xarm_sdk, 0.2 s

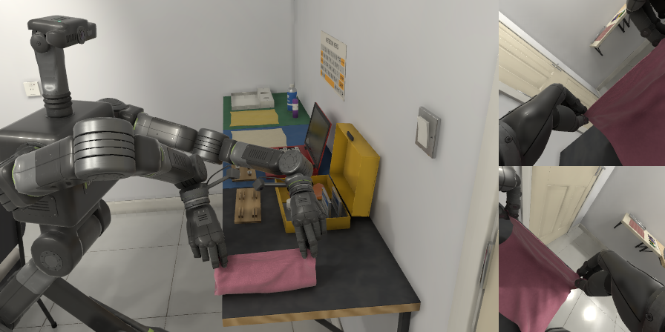R 443 -166 105, 9 4 -100, 42 -91 0, 0, tips 17 44 124, 24 54 126, 5 46 124, -10 43 56, -22 42 51. L 646 -125 113, 20 -34 -92, -9 93 -37, 0, tips 13 -39 125, 23 -47 125, 2 -49 126, -10 -43 56, -22 -42 51. Base. Camera 666 -950 713, -16 90 -41, 99 15 -5
right.set_servo_cartesian([443.0, -166.3, 105.2, 179.9, -5.3, 25.2])
right.set_gripper_position(0)
right.move_thumb(16.5, 43.7, 124.3)
right.move_index(24.3, 53.5, 126.1)
right.move_middle(4.6, 46.2, 124.5)
right.move_ring(-10.5, 42.8, 55.9)
right.move_little(-21.8, 42.0, 51.2)
left.set_servo_cartesian([645.7, -124.6, 112.8, -158.2, 8.9, -170.8])
left.set_gripper_position(0)
left.move_thumb(12.9, -39.2, 125.2)
left.move_index(22.9, -46.7, 124.5)
left.move_middle(1.7, -48.8, 126.1)
left.move_ring(-9.7, -42.7, 55.6)
left.move_little(-21.8, -41.8, 50.6)
base.move(0.0, 0.0, 0.0)

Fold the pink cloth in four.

right.set_servo_cartesian([442.9, -173.3, 92.7, 180.2, -4.9, 25.9])
right.move_thumb(17.1, 60.2, 117.6)
right.move_index(21.5, 42.2, 122.5)
right.move_middle(4.8, 39.0, 120.5)
right.move_ring(-10.6, 42.4, 56.0)
right.move_little(-21.1, 41.1, 51.8)
left.set_servo_cartesian([646.9, -130.2, 101.7, -156.2, 10.2, -170.0])
left.move_thumb(17.4, -60.2, 117.8)
left.move_index(20.6, -39.3, 121.4)
left.move_middle(4.7, -38.0, 120.9)
left.move_ring(-10.0, -42.3, 56.2)
left.move_little(-21.1, -41.0, 51.4)
